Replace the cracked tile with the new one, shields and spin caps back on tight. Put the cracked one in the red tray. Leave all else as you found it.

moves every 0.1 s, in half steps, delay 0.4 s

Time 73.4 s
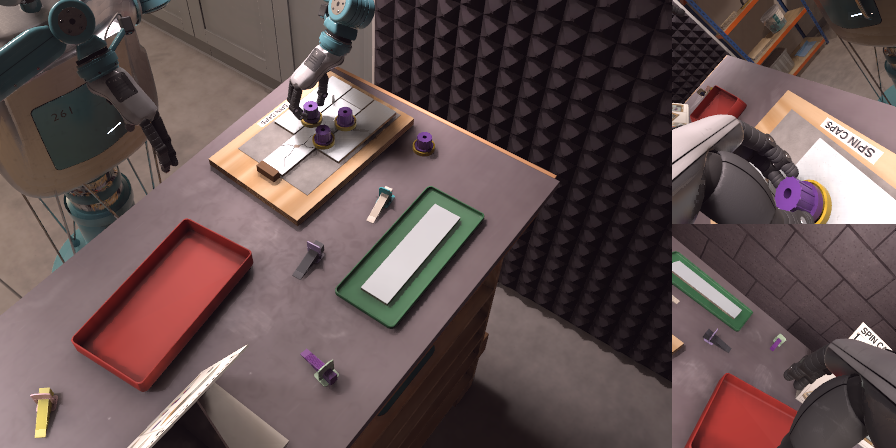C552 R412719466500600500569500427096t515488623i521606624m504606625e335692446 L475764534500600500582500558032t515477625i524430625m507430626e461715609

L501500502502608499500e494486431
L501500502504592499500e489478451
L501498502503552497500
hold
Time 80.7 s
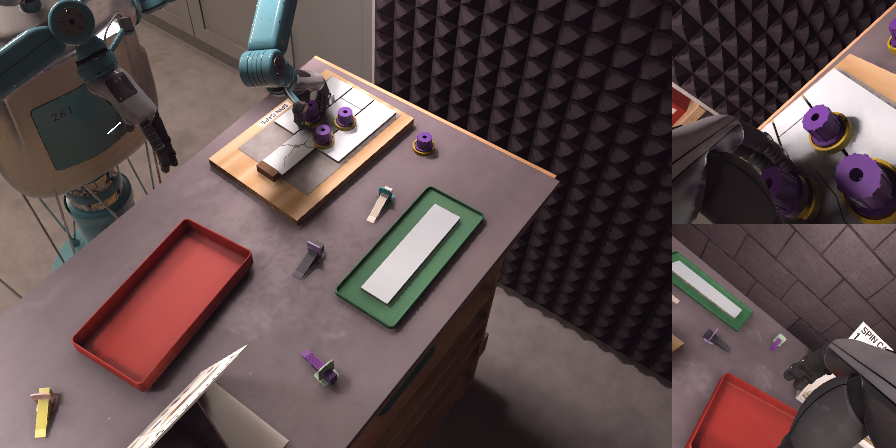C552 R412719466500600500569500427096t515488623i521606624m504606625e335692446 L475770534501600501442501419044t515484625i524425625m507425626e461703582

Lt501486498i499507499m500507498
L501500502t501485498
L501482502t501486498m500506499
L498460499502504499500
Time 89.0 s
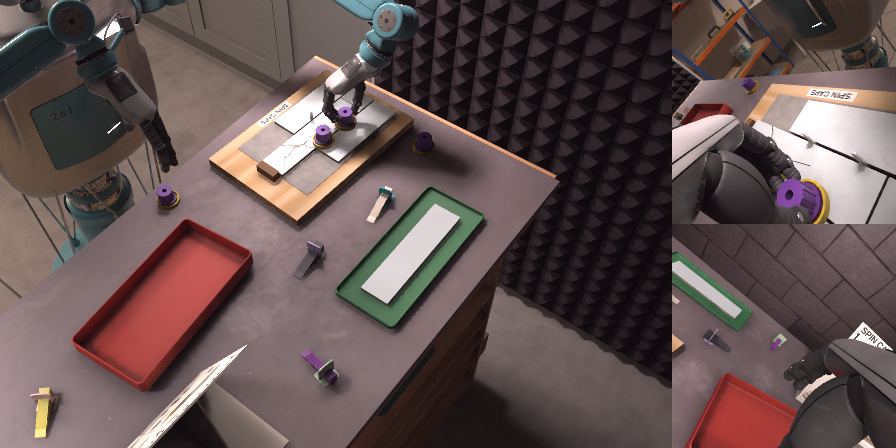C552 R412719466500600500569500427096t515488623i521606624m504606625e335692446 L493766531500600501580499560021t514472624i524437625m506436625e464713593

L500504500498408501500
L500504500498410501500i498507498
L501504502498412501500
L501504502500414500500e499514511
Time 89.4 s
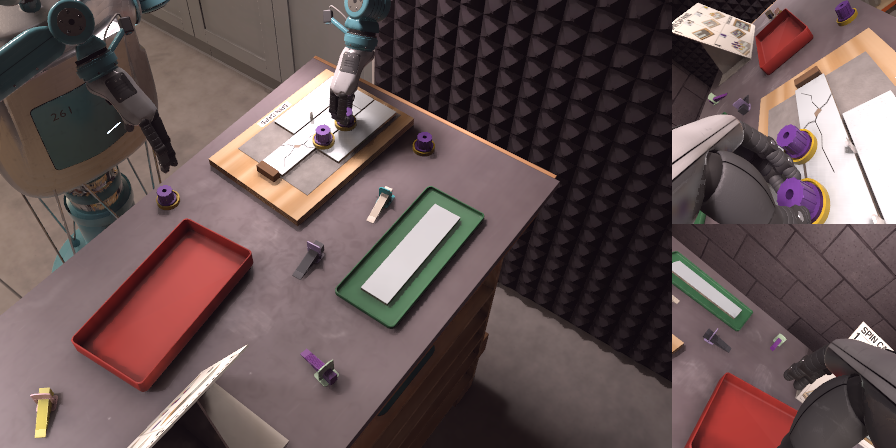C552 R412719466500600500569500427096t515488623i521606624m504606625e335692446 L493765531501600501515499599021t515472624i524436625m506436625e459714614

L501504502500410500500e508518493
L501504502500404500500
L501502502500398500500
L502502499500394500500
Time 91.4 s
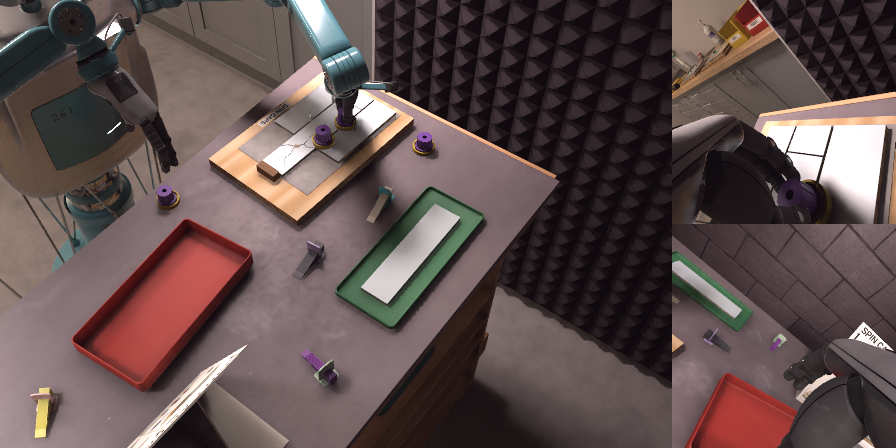C552 R412719466500600500569500427096t515488623i521606624m504606625e335692446 L493765531500600500521500402021t514472624i524436625m507436625e459708564

L500502500500508500500t500501500i500499500m500499500
L500502500500520500500t500501500i500499500e500488506
L500502500500534500500t500502500i500498500m500498500
L501502502500562500500t500502500i500498500m500498500
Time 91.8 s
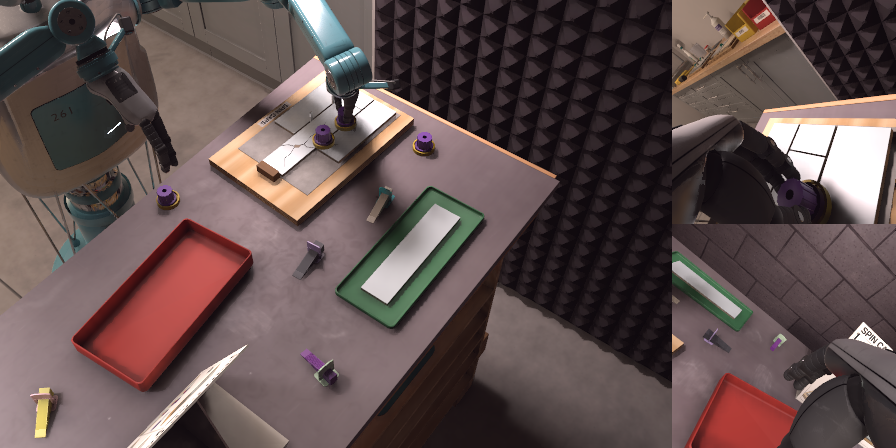C552 R412719466500600500569500427096t515488623i521606624m504606625e335692446 L493765531500600500523500403021t515472624i524436625m506436625e459708564

L502500501498590501500t499504500i500496500m500496500
L500500500499604502500t499504500e502466562
L500498500500608500500t500502500m500497500
L500500500500608500500
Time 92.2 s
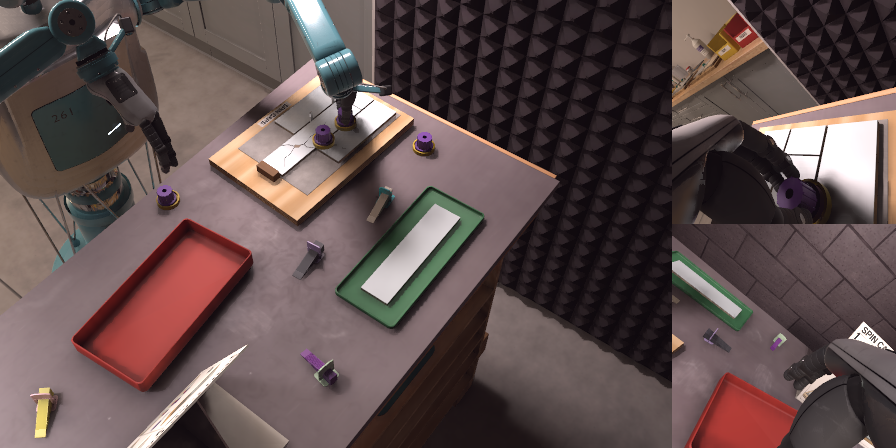C552 R412719466500600500569500427096t515488623i521606624m504606625e335692446 L493766531500600500495500400027t515475624i524433625m507433625e459705568

L500502500500606500500t501499500e510518595
L500500500500606500500e509538606
L500500500498606501500
L501500502501606502500
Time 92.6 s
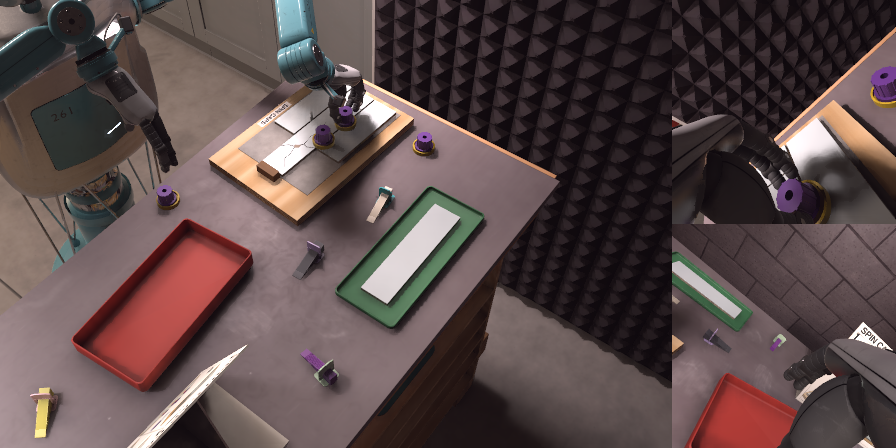C552 R412719466500600500569500427096t515488623i521606624m504606625e335692446 L493765531500600500432500426033t514478624i524430625m507430625e460700578

L501500502501606502500
L501500502498604501500
L500500500498602501500
L501502502501596502500e485522540
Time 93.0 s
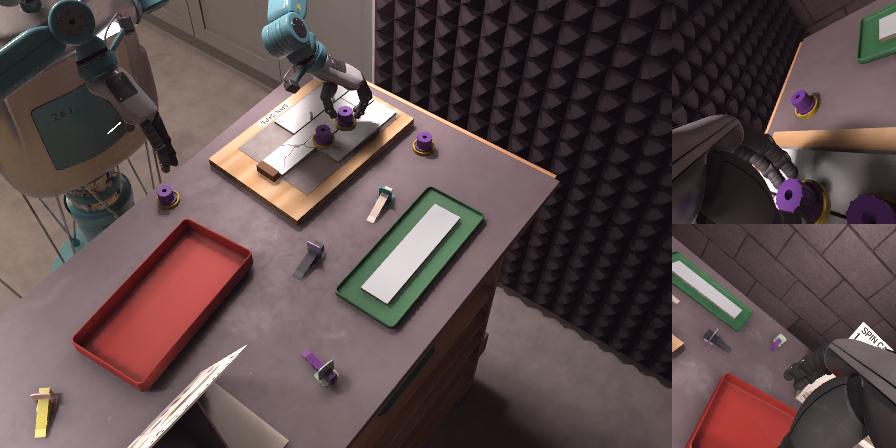C552 R412719466500600500569500427096t515488623i521606624m504606625e335692446 L493765531500600500400500497032t515477624i524430625m507429625e461705600

L502502499499590502500
L502500499499588502500
L502500501499588502500
Re500500500 L502500499500590500500e515514473
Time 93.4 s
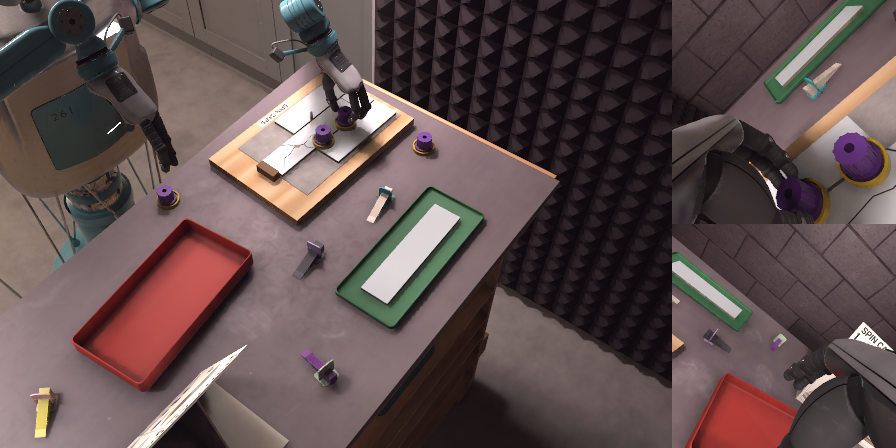C552 R412719466500600500569500427096t515488623i521606624m504606625e335692446 L492765531500600501432500573032t515477624i524430625m507429625e457715619

L502500499500594500500
L500502500501600502500
L499500498498604501500
L499500498500606500500
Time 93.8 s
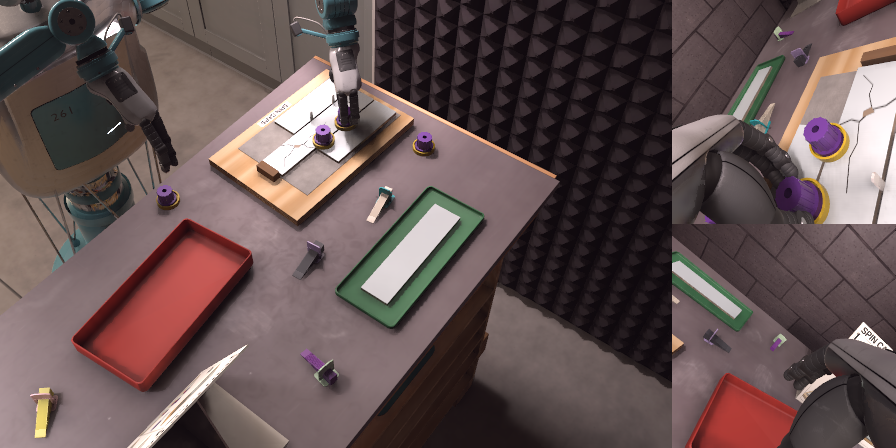C552 R412719466500600500569500427096t515488623i521606624m504606625e335692446 L493765531500600500482500598032t515477624i524430625m507429625e458716619

L500500500500608500500
L500500500500608500500e509496370
L499500498502584499500
L498498499504556499500
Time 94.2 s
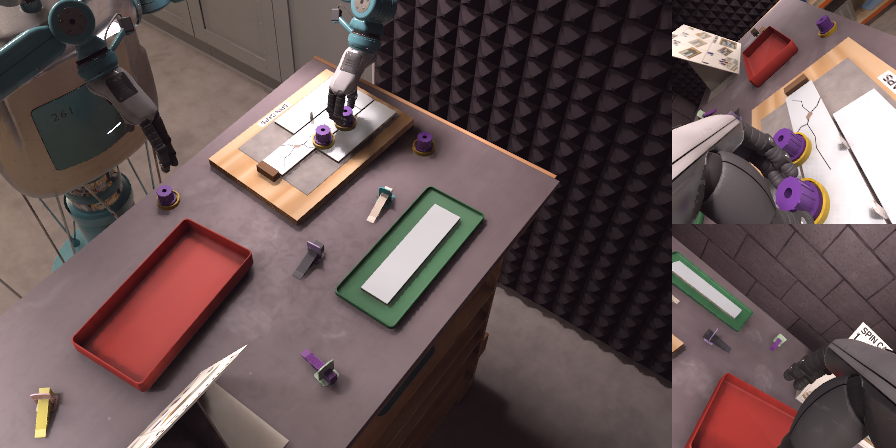C552 R412719466500600500569500427096t515488623i521606624m504606625e335692446 L493765531500600500553500585032t515477624i524430625m507429625e462718606

L499500502504540499500
L501500502502536499500
L500502500502536499500
L499502498502534499500e487486452
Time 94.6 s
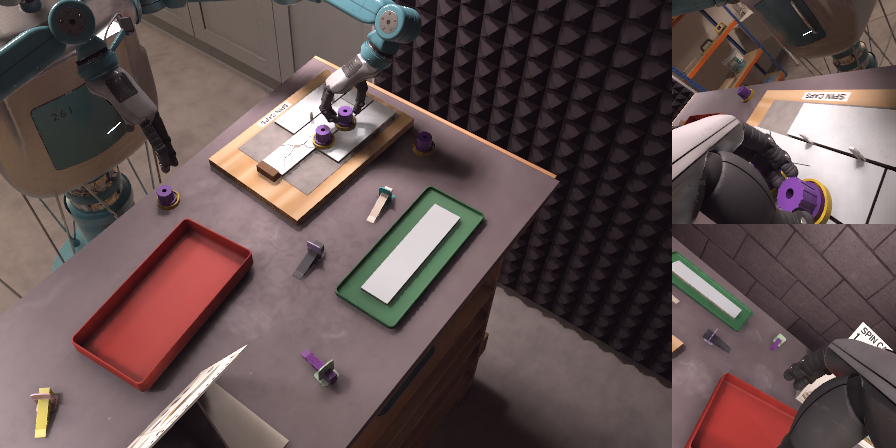C552 R412719466500600500569500427096t515488623i521606624m504606625e335691447 L493765531500600499594501533032t515477624i524430625m507429625e464718582

L500500500502524499500
hold
hold
hold
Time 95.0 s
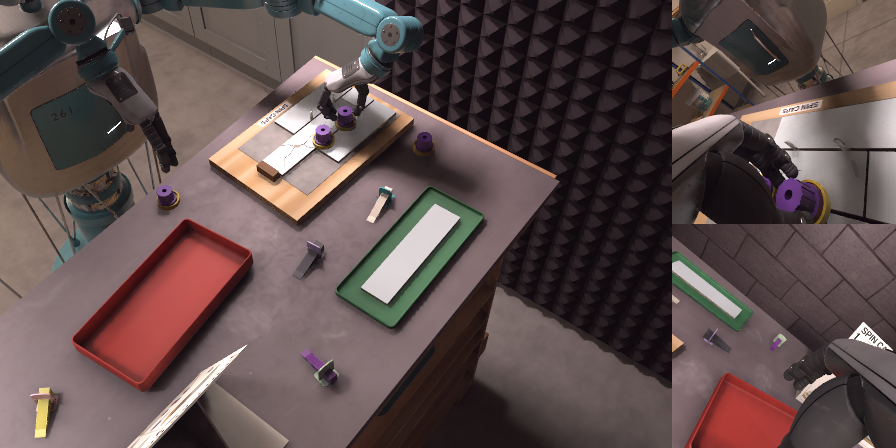C552 R412719466500600500569500427096t515488623i521606624m504606625e335692446 L492766531499600500600501506032t515477624i524430625m507429625e463719571

Lt500498500i500501500m500502500
Lt500495500i500505500m500505500
Lt500495500m500505500
Lt500498500i500505500m500505500
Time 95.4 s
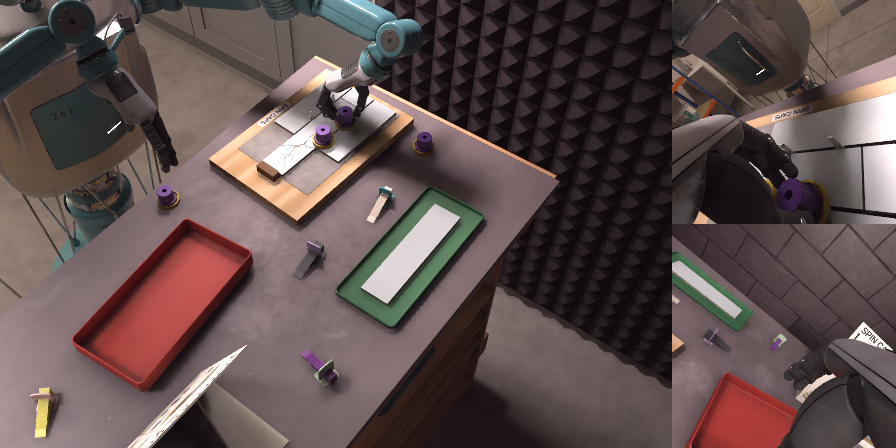C552 R412719466500600500569500427096t515488623i521606624m504606625e335692446 L493765531500600500600500498032t515477624i524430625m507429625e462717567

Lt500497499i500501499m500501499
Lt501486496i499505498m500505497
Lt502474491i498510496m499510495
Lt504466486i498515495m499515494
L500498500500498500500t504466486i498516495m499515494
L499498498500476500500t503466485m499516493e505490524
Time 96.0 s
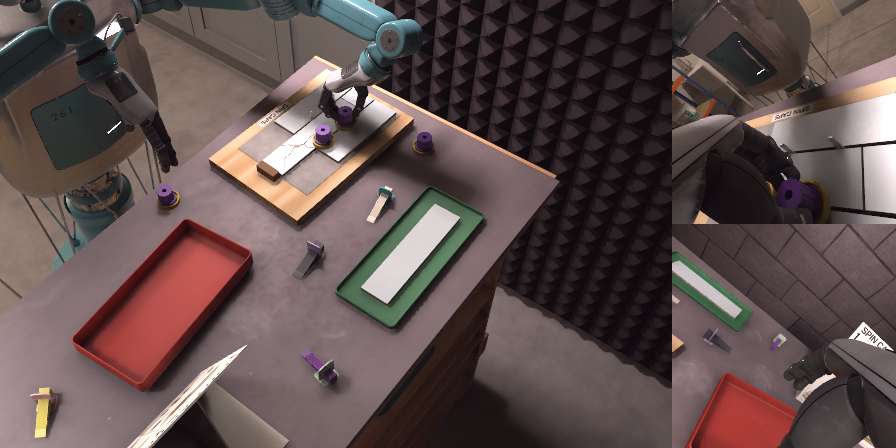C552 R412719466500600500569500427096t515488623i521606624m504606625e335692446 L493765531500600500600500499023t515473624i524435625m507435625e462717567

L499498498500448500500t503468487i497514495
L499498498499422498500t502474490i497511496m500513495
L499500498499404498500t501481494i498508498m500509497
L500498500498396499500t501483495i498507498
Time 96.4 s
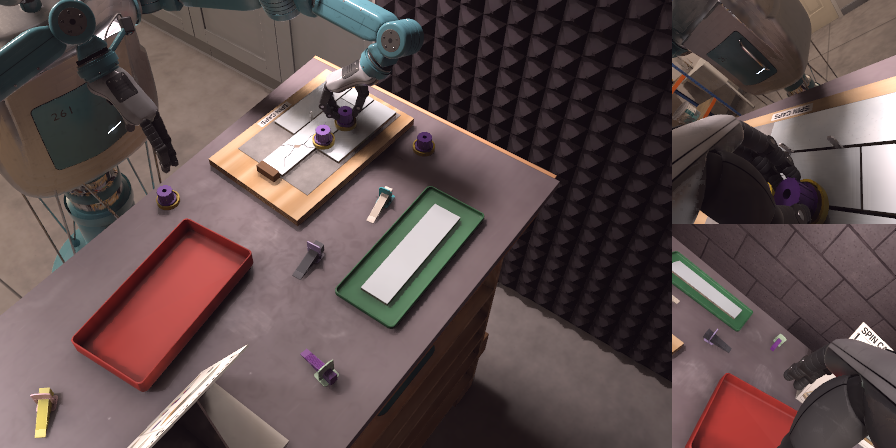C552 R412719466500600500569500427096t515488623i521606624m504606625e335692446 L493766531500600501600500501020t516471624i525437624m506435624e462717567

L502498499498394501500t501481494i498508498
L502500499498394501500t501480493i498509497m500510496
Re500500500 L502500499499394498500e474498600
L502500499499400498500
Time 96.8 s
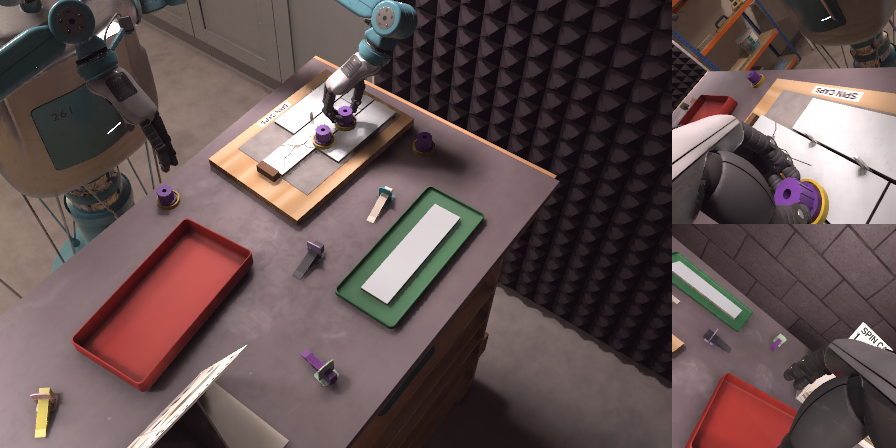C552 R412719466500600500569500427096t515488623i521606624m504606625e335692446 L493765531501600501582499558021t516471624i524436625m506435625e464714586

L502500499498408499500t501477493i498511497m500511496
L502500499498412501500t501477492
L502500499500414500500
L502500501500414500500e497510511
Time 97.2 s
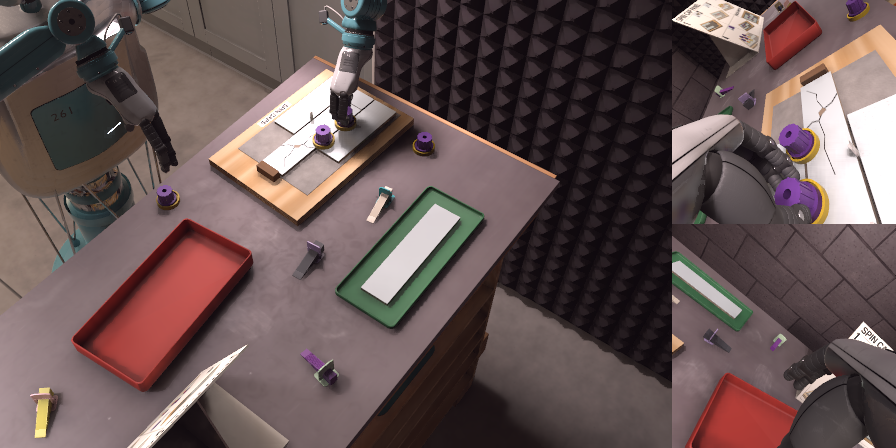C552 R412719466500600500569500427096t515488623i521606624m504606625e335692446 L493765531500600501518499598021t516471624i524436625m506435625e461714610

L504500501500410500500t501478493i499510497e507516496
L504500501500404500500t501480493m500510496
L502498501499400498500
L502498501499396498500t501481494i498509497
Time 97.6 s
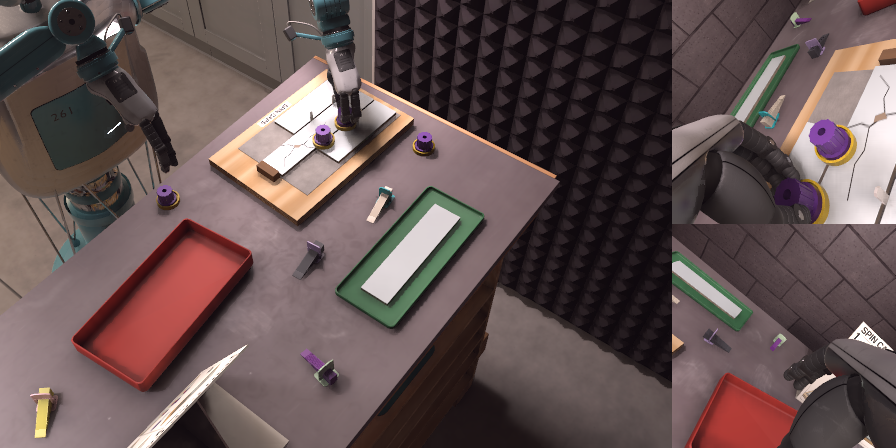C552 R412719466500600500569500427096t515488623i521606624m504606625e335692446 L492765531500600501455499589021t515471624i523436625m506435625e457715620

L502500501500394500500i498508497
L502498501500394500500t501482494
L502498501500394500500t501481494m499509497e511466398
L501498502502394499500t501480494i498509498
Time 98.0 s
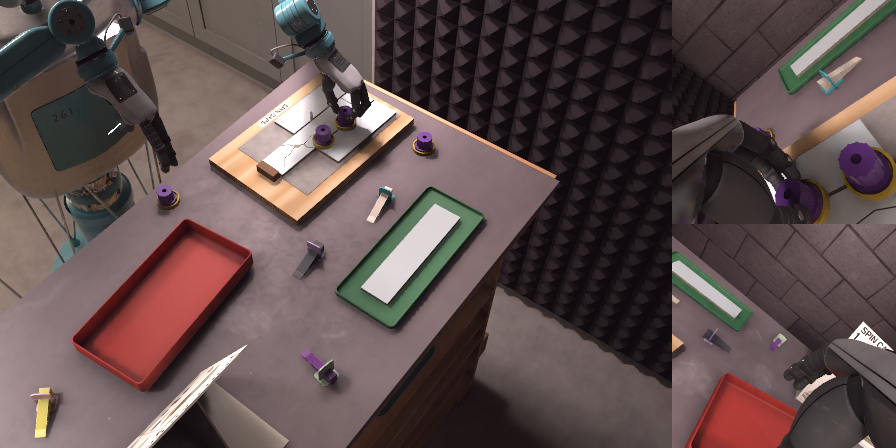C552 R412719466500600500569500427096t515488623i521606624m504606625e335692446 L492765531500600500408500539021t515471624i524436625m507435625e459715615

L501498502502394499500t502478493m499510496
L501500502502394499500e498492411
L499500502502394499500e489484416
L499498502502394499500t501479493i499508497m500509496e485490423
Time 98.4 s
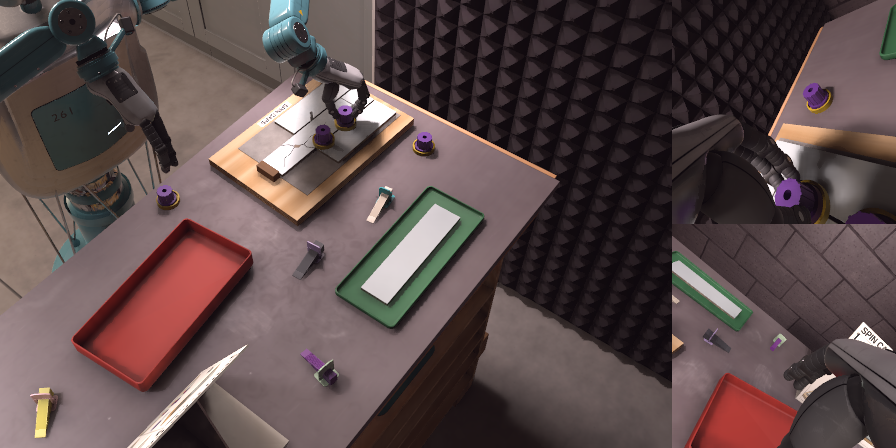C552 R412719466500600500569500427096t515488623i521606624m504606625e335692446 L493765531499600499407499462021t515472624i524436624m507435625e463709597

L499498502500396500500t501480494m500509497e488506433
L499500502500398500500e485506438
L498498501500426500500
L498498499499468498500
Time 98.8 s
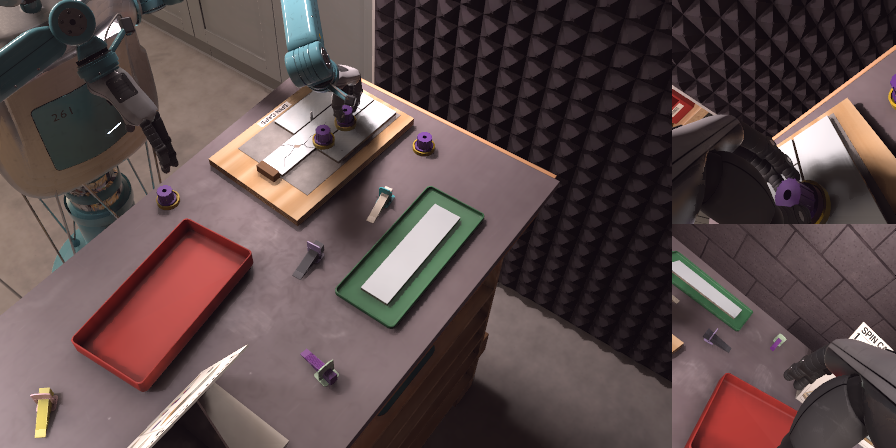C552 R412719466500600500569500427096t515488623i521606624m504606625e335692446 L493765531500600500462500408021t515472624i524436625m506435625e462706577

hold
L498498501500502500500
hold
Lt501482495i499507498m499508497
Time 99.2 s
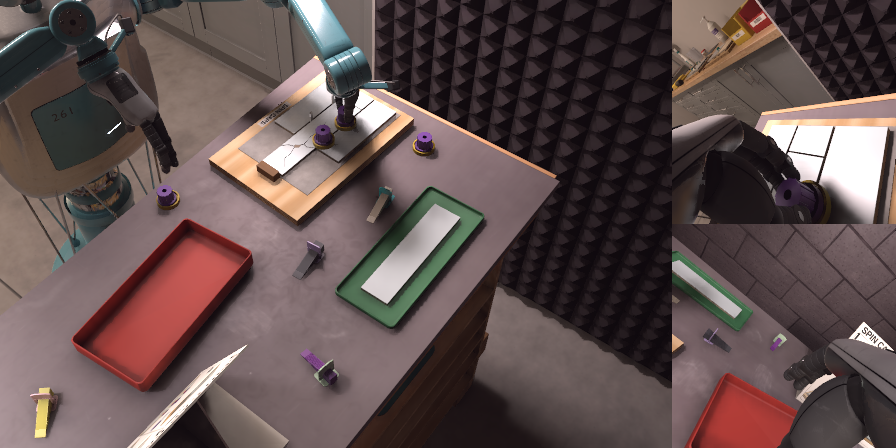C552 R412720466500600500569500427096t515488623i521606624m504606625e335692446 L493765531500600500523500403021t515472624i524436625m507435625e459707564

L498500501500504500500t500492498i499503499m500504498
L498500501500508500500t500501500i500499500m501500500e498490501
L498500501500520500500m500499500
L500500500498532501500t500501500i500498500m500498500
L500500500498558501500t499501500i500498500m500497500
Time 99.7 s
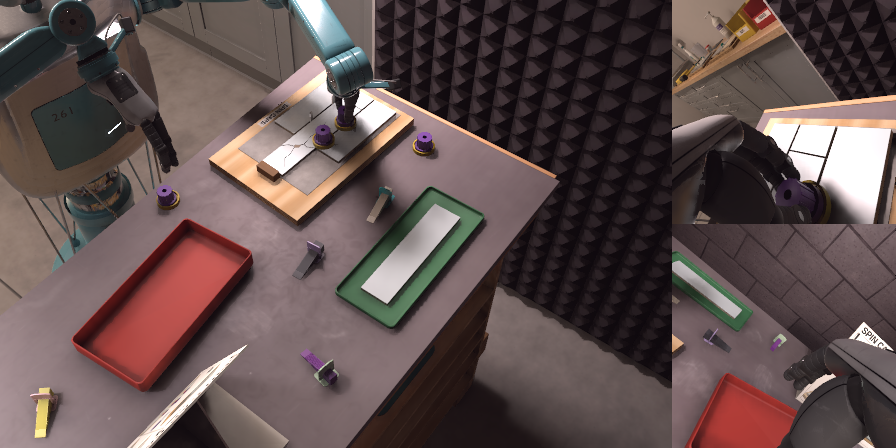C552 R412719466500600500569500427096t515488623i521606624m504606625e335692446 L493765531500600500523500403021t515472624i524436625m507435625e459708564

L500500500500586500500t499503500i500497500m500496500
L500500500500602500500i500498500e503468564
L500500500500606500500
L500500500500608500500i500499500
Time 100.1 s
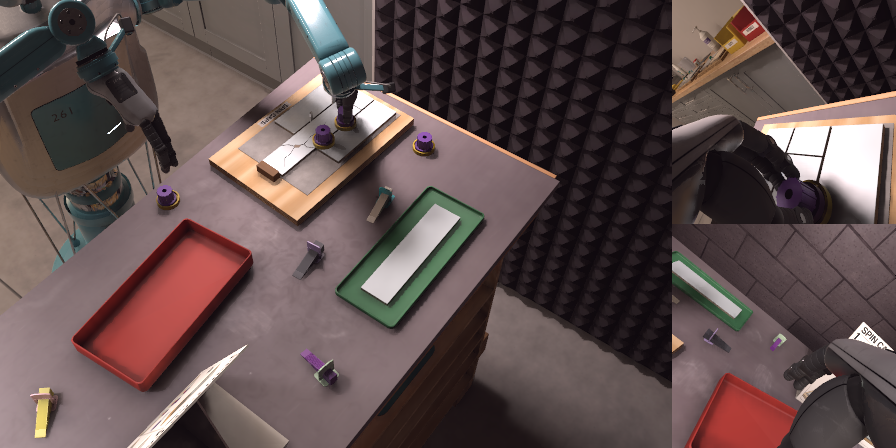C552 R412719466500600500569500427096t515488623i521606624m504606625e335692446 L493765531500600500511500401025t516474624i524434625m507434625e459705565

L500500500499606502500
L500500500499606502500i500498500m499500500e509532606
L500500500500606500500
L501500502500606500500
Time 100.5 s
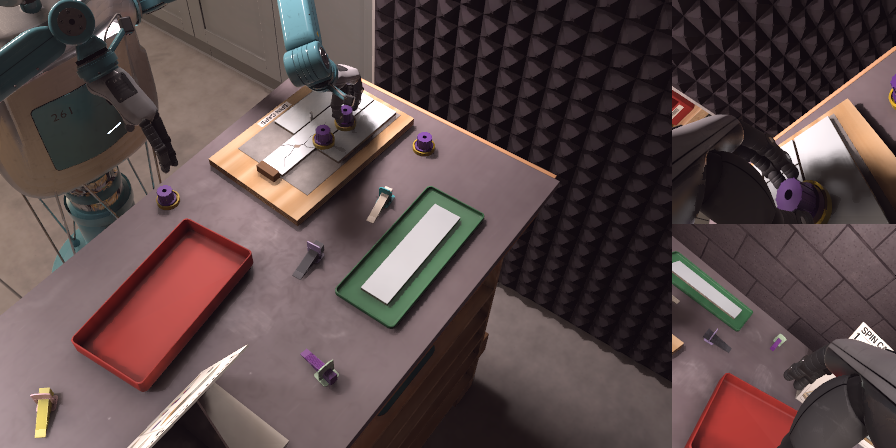C552 R412719466500600500569500427096t515488623i521606624m504606625e335692446 L493765531500600500444500417031t515477624i524432625m507430625e460700577

L500500500498606501500
L500500500498606501500
L501502502501604502500
L502502501501598502500
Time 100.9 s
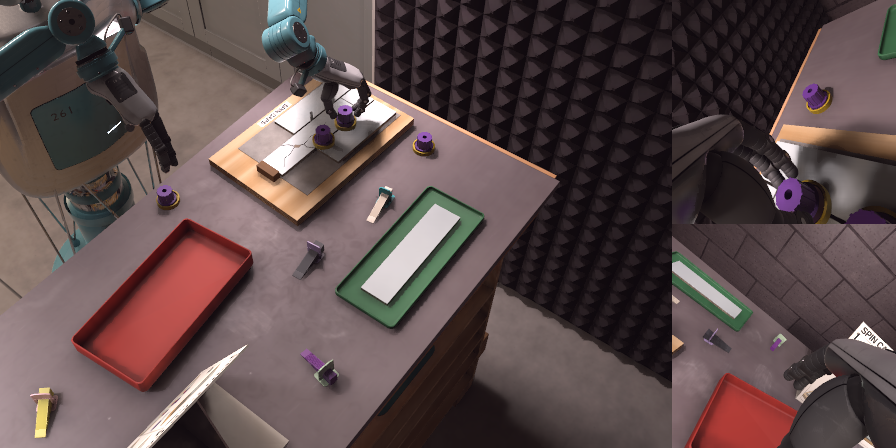C552 R412719466500600500569500427096t515488623i521606624m504606625e335692446 L493765531500600500401500483032t515477624i524430625m506430625e461704598

L502502501499592502500
L502500501499590502500
L502500501499590502500
Re500500500 L502500499498590501500e513514475
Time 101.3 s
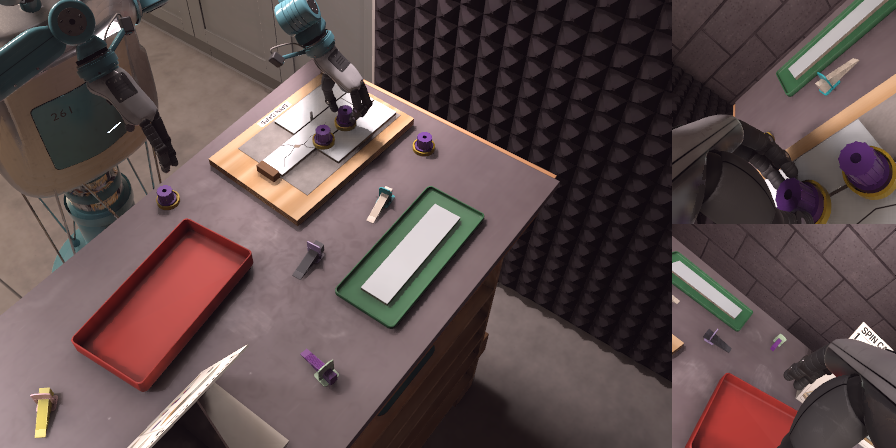C552 R412719466500600500569500427096t515488623i521606624m504606625e335692446 L492765531500600501418500558033t515477624i524430625m506430625e458713617

L500500500500596500500
L500502500500604500500
L499500498500608500500
L499500498500608500500
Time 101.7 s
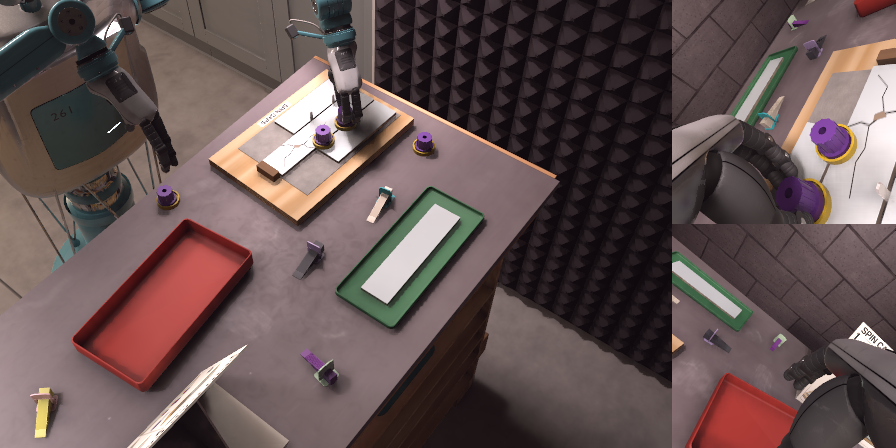C552 R412719466500600500569500427096t515488623i521606624m504606625e335692446 L493765531500600501472499596033t515477624i524430625m506430625e458717619

L499500498500608500500
L500500500501606502500
L498500501502584501500e498494392
L498500501502554499500
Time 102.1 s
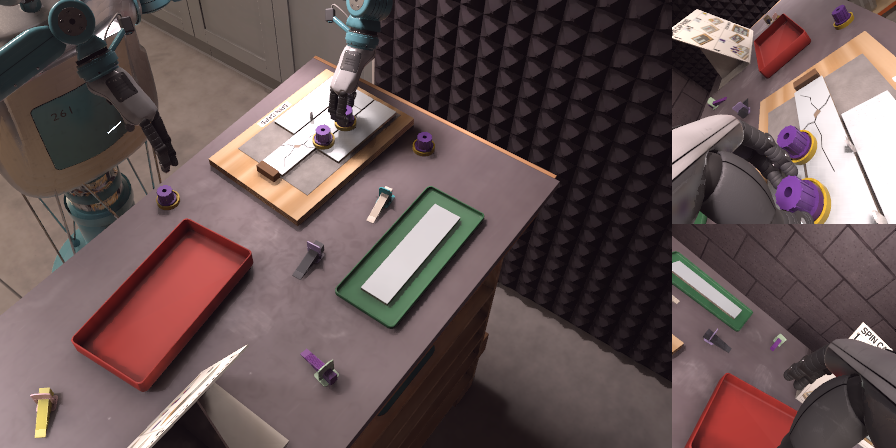C552 R412719466500600500569500427096t515488623i521606624m504606625e335692446 L493765531500600500545500590033t515477624i524430625m506430625e462718606

L500498500501538498500
L500500500504534499500
L500502500504532499500
L500502500502532499500e489486457
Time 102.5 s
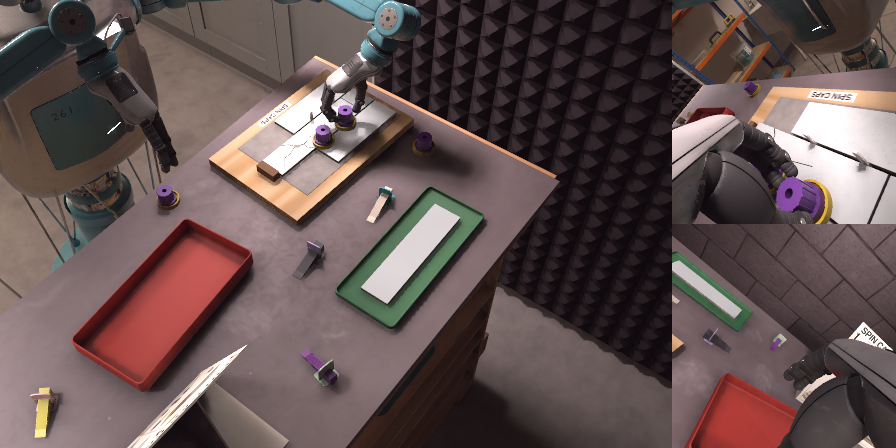C552 R412719466500600500569500427096t515488623i521606624m504606625e335692446 L493765531499600499593501537033t515477624i524430625m506430625e465719582

L500500500500528500500e486480462
hold
L500498500500504500500
hold
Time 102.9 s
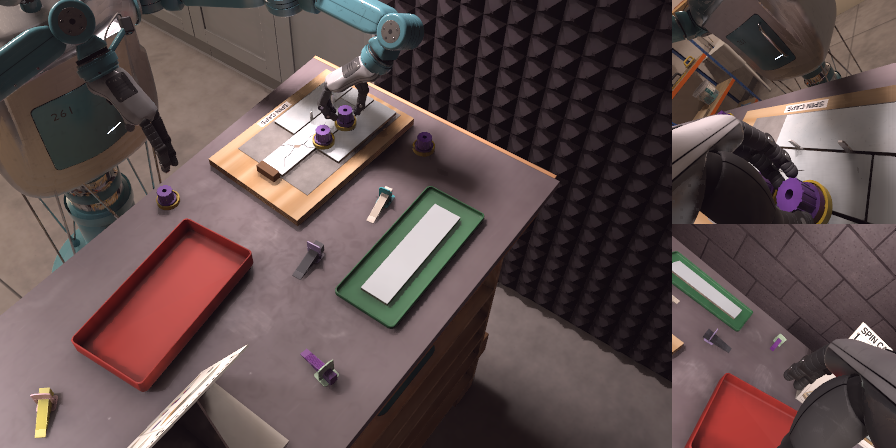C552 R412719466500600500569500427096t515488623i521606624m504606625e335692446 L493765531499600500600501508033t515477624i524430625m506430625e462718569

hold
Lt500495500i500503501m500504500
Lt500494500m500505500
Li500505500m500505500
